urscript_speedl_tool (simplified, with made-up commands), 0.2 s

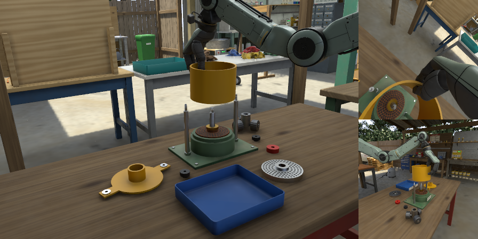R 62 194 1068, 15 97 -21, -56 25 79, 0, tips 20 46 148, 26 65 150, 5 64 149, -16 59 146. Camera 459, -1 32 95, 100 4 0

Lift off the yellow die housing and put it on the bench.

speedl(in_tool([-0.143, -0.055, -0.132, 0.00, 0.00, 0.00]), a=5)
rq_move(255)
set_thumb([0.000, 0.000, 0.000])
set_index([0.000, 0.000, 0.000])
set_middle([0.000, 0.000, 0.000])
set_ring([0.000, 0.000, 0.000])
